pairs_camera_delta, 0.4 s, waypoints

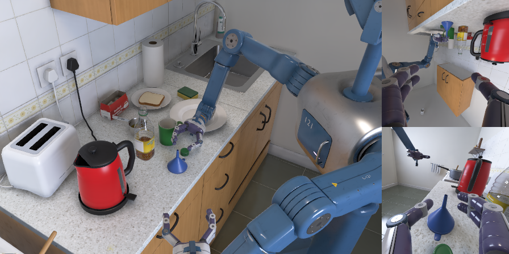R -31 65 1319, -42 59 -69, -88 -44 15, 46, tips 0 -32 145, 12 31 146, -12 31 147. L -8 248 928, -9 -61 79, -100 1 -10, 100, tips 0 60 145, 12 -58 146, -12 -58 146. Camera 942, 4 -79 -61

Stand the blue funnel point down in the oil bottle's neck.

R: position x=-9 y=+15 z=+10 rotation rx=+0.6 ry=+4.0 rz=-3.3 grip=-1 thumb thumb_x=+0 thumb_y=-1 thumb_z=+0 index index_x=+0 index_y=+0 index_z=+0 middle middle_x=+0 middle_y=+0 middle_z=+0 | L: position x=+0 y=+0 z=+0 grip=+1 index index_x=+0 index_y=+0 index_z=+0 middle middle_x=+0 middle_y=+0 middle_z=+0
